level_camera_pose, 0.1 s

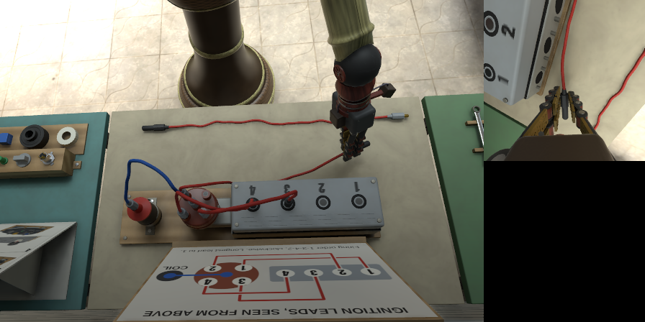R 215 809 319, 14 97 -22, -40 26 88, 17. Camera 882, -6 94 34, 100 7 0
R554702330514597478460526588017

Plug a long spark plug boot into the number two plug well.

R552698333515595473448531580000
